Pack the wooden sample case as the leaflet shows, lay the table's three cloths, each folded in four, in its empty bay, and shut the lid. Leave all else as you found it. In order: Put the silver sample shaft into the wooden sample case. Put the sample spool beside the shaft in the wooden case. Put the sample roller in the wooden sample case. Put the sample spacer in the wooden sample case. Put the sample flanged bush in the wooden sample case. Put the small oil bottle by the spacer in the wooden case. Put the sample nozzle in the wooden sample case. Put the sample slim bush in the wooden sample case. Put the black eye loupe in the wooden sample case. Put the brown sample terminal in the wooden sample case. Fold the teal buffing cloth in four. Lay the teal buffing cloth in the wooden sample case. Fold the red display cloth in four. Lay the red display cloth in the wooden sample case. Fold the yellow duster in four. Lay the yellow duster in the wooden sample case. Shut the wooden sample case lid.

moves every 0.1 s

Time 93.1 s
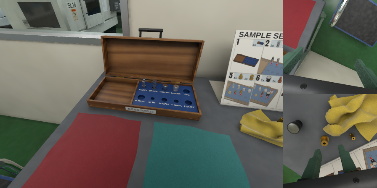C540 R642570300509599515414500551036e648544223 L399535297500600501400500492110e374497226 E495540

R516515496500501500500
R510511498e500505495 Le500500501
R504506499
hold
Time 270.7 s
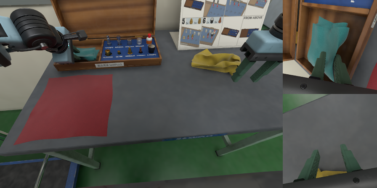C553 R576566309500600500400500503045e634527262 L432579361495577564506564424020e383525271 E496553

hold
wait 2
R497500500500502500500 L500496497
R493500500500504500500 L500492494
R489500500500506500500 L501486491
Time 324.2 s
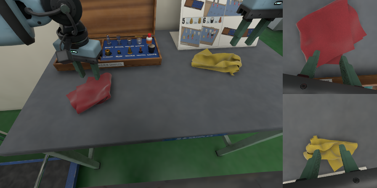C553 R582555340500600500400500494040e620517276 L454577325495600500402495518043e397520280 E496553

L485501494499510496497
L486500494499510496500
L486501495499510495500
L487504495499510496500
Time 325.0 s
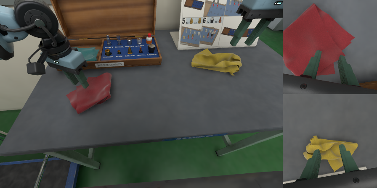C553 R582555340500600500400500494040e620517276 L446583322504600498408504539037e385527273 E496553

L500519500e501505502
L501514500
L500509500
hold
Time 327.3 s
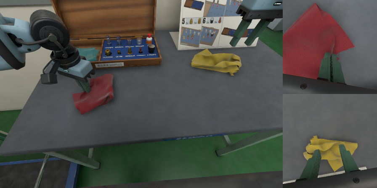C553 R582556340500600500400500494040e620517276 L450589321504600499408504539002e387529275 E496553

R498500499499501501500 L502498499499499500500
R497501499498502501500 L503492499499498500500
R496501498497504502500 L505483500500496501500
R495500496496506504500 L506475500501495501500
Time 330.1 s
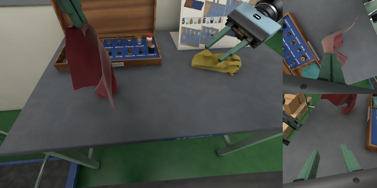C553 R554555326425560473452479585046e626530272 L469529317516598510443518420002e399501272 E496553

R490499496492511507500 L506485499500483497500
R490499496493511507500 L506485499500483497500
R490498497493510507500 L506484499501484497500
R490498497492510507500 L506484499501484497500e505493498
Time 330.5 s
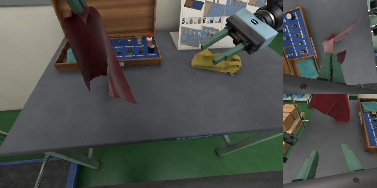C553 R549554325415549479468485594049e630533269 L472522316517597515466520408002e401498272 E496553

R490499497492510507500 L505484499500483497500e506494500
R491500497493510507500 L505485499500483497500e507495501
R491499497493510507500 L505485499500484497500
R491499497493510507500 L505486499500485498500
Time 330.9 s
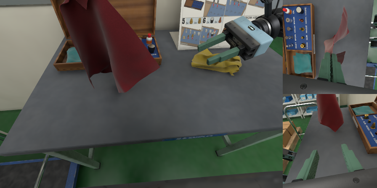C553 R545553323408538488484493598049e633535265 L474516316517597519490521403002e404496271 E496553

R493498498494508506500 L505487499500487498500
R495499498495506505500 L504490499500489498500e505496500
R496500499496505503500 L502493500500492498500e504499502
R497500499498503502500 L501496501500495499500
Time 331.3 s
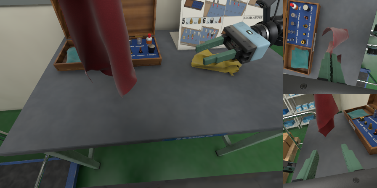C553 R543553323405532494493499600049e635537262 L475512316517596522505521402002e406493271 E496553

R498500499 L501498500
hold
L500500500
hold
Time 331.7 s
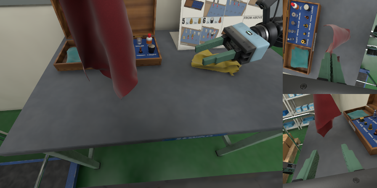C553 R543553322405531494494500600049e636537261 L476511316517596522506521402002e406493271 E496553

hold
hold
hold
hold
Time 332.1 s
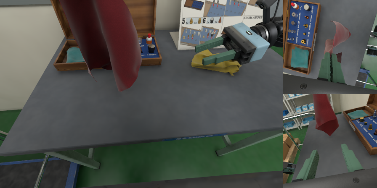C553 R543553323405531494494500600049e635537261 L476511316517596522506521402002e406493271 E496553

hold
hold
hold
R500500500499501500500
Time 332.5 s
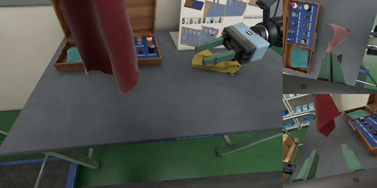C553 R543553323405531494494499600049e635537261 L476511316517596522506521402002e406493271 E496553

hold
R500500500500500500500
hold
hold
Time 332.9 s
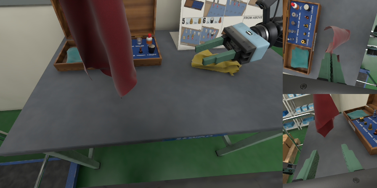C553 R543553323405531494494500600049e636537261 L476511316517596522506521402002e406493271 E496553

hold
hold
hold
hold
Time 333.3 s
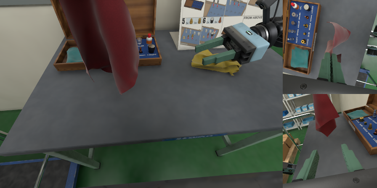C553 R543553323405531494494500600049e636537261 L476511316517596522506521402002e406493271 E496553

hold
hold
hold
hold
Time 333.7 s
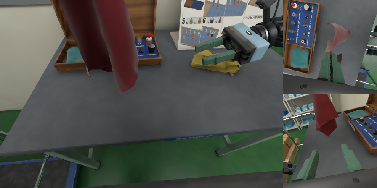C553 R543553323405531494494500600049e636537261 L476511316517596522506521402002e406493271 E496553

hold
hold
hold
hold
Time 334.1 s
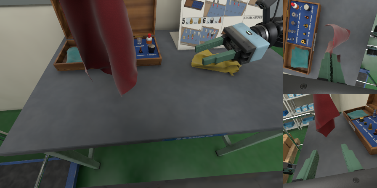C553 R543553323405531494494500600049e636537261 L476511316517596522506521402002e406493271 E496553

hold
hold
hold
hold
hold
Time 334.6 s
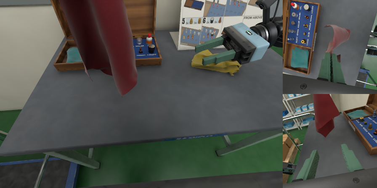C553 R543553323405531494494500600049e636537261 L476511316517596522506521402002e406493271 E496553

hold
hold
hold
hold
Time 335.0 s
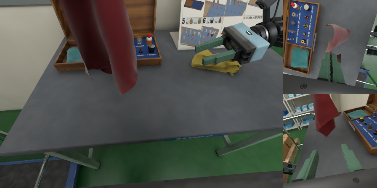C553 R543553323405531494494500600049e636537261 L476511316517596522506521402002e406493271 E496553

hold
hold
hold
hold
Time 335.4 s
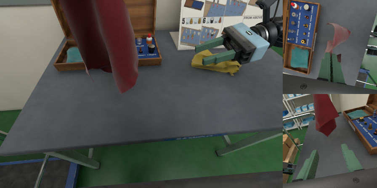C553 R543553323405531494494500600049e636537261 L476511316517596522506521402002e406493271 E496553

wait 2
L500500500500501501500
R499500499500500501500 L500499501500503501500
R499501499 L500499501500506502500
R498502498500500501500 L500500502500509503500
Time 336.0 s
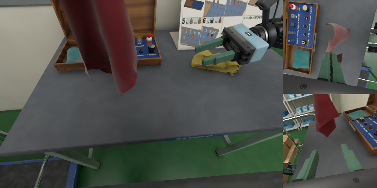C553 R542553322405530494494500600049e636537261 L476511316516597521499521402002e407493271 E496553

R497502498500500502500 L500499502501511504500
R497502497 L500499502501513505500
R497502497500500502500 L500499502501515505500
R496501497500500502500e500498500 L500499503501515505500
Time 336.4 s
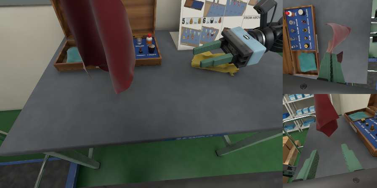C553 R541554321404527494494500600049e636538261 L475511317513597519478522405002e409494273 E496553

R496502497500500502500 L499498504501515505500
R496502496500500502500 L500499503501515506500
R496502496499500502500 L500499503501515506500
R496502496499500502500 L500499503501515506500
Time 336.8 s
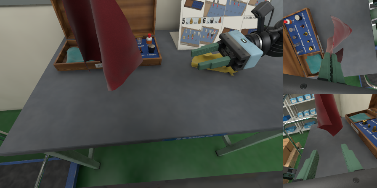C553 R539555320403525494494500600049e636538260 L475510318509598518455520413002e412494274 E496553

R496502497500500502500 L499498503500515505500
R496502497500500502500 L500499503500516505500
R496502497500500502500 L500499503501516505500
R497502497500500502500 L500499503501515506500
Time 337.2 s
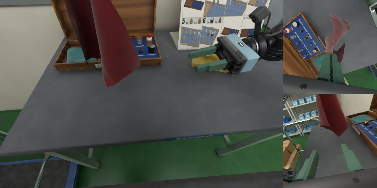C553 R537556318403522494494500600049e636539260 L475510320505598517435517426002e415494275 E496553

R497502496500500502500 L500498503501515506500
R496502496500500502500 L500498503501515505500
R496502497500500502500 L499499503501515505500
R496502497500500502500 L499499504501515505500
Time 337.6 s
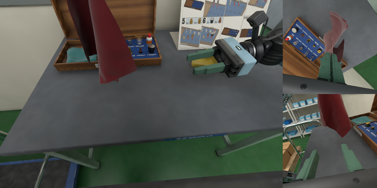C553 R536557317402519494494500600049e636541260 L475509321501598518419511443002e418494276 E496553

R496502497499500502500 L500498504501515506500e506497499
R497502497499500502500 L500498503501516506500e505496499
R497502497500500502500 L500498503501515505500
R496502497500500502500 L500499503501514505500
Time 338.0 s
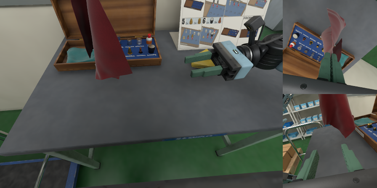C553 R534558316401516494494500600049e636542260 L475508323498598519408505462002e420493276 E496553

R497502497500500502500 L500500503500512504500
R498501497500500502500 L500499502500510504500
R498501498 L499499502500507503500
L500499501501505502500
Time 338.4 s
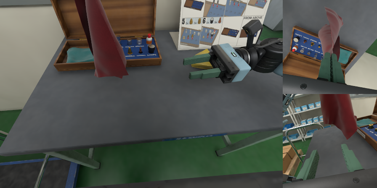C553 R533558315401514494494500600049e636543260 L475508324495598520403500475002e422493277 E496553

L500500501
hold
hold
hold
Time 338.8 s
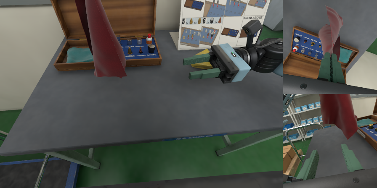C553 R533558315401514494494501600049e637543260 L475508324495598521403500476002e422493277 E496553

hold
hold
hold
hold
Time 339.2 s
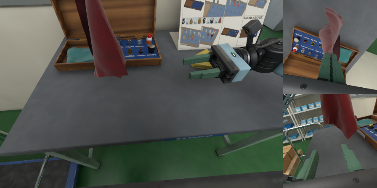C553 R533558315401514494494501600049e637543260 L475508324495598521403500476002e422493277 E496553

hold
hold
hold
hold
R497500499
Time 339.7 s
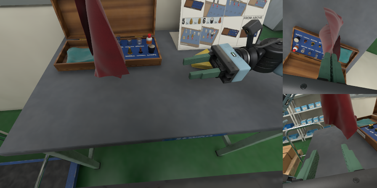C553 R533558315401514494494501600049e637543260 L475508324495598521403500476002e422493277 E496553

R493499499
R487499499
R483498498
R478498497
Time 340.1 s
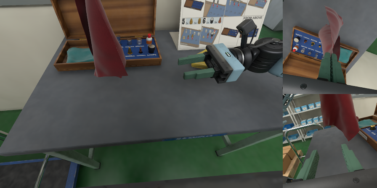C553 R528558314401514494494501600049e635543262 L475508324495598521403500476002e422493277 E496553

R473497497
R471497497500500501500e489497516
R470497496
R471497496
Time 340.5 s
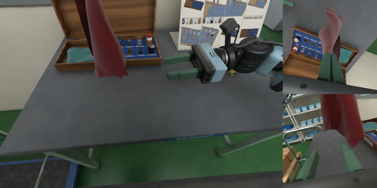C553 R516557313401513494494501600049e630542269 L475508324495598521403500476002e422493277 E496553

R472497497
R476497497
R481497497
R486498498501501500500
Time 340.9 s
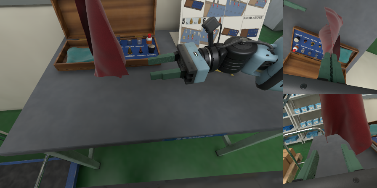C553 R507556312401513494494501600049e625542275 L475508324495598521403500476002e422493277 E496553

R491499499
R496500500500500500500
hold
hold
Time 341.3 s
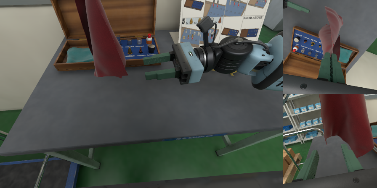C553 R503555311401514495495500600049e624542276 L475508324495598521403500476002e422493277 E496553

hold
R498500500
R495500499
R492500498
R490501498500500500497
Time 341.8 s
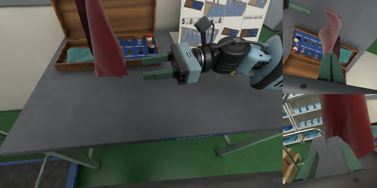C553 R501555311401514495495500600049e623542278 L475508324495598521403500476002e422493277 E496553

R487501497
R485501497500500500496
R483501496
R482502497
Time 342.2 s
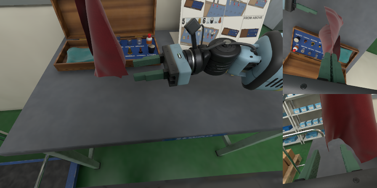C553 R495556310401514495494500600044e619542281 L475508324495598521403500476002e422493277 E496553

R483502496
R484501497500500500496
R486501497
R488501497
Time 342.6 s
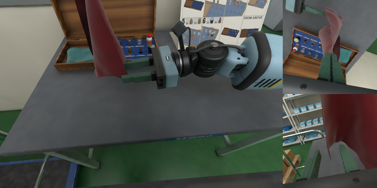C553 R489556309401514494494500600040e614542285 L475508324495598521403500476002e422493277 E496553

R492501498
R495500499
R497500500
hold
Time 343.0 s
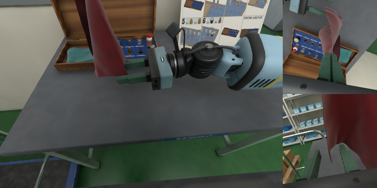C553 R486557308401514494494500600040e612542287 L475508324495598521403500476002e422493277 E496553

hold
hold
R501500500500500500460
hold
R500500500
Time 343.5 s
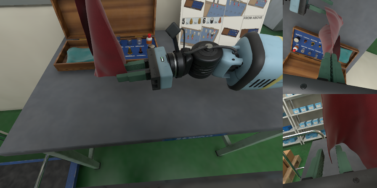C553 R486557308401514494494500600019e612542286 L475508324495598521403500476002e422493277 E496553

hold
hold
hold
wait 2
R501499500500500499500 L499501499499499499500
